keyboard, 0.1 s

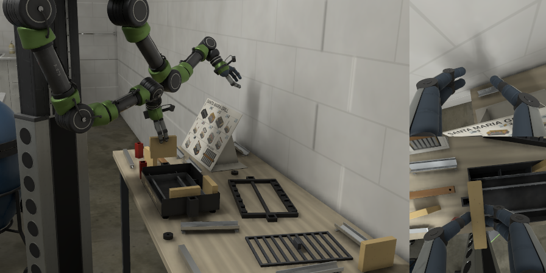R -165 524 1863, 26 96 4, 30 -4 -95, 15, tips 0 -17 143, 12 16 145, -12 16 145. L 172 347 2306, 70 62 36, 3 48 -88, 44, tips 0 31 145, 12 -30 147, -12 -30 147. Base. Camera 728, 1 26 96, 100 -2 0

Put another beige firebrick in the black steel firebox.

R> r1 x15 L> a10 f1 w7 k2 q2 l1
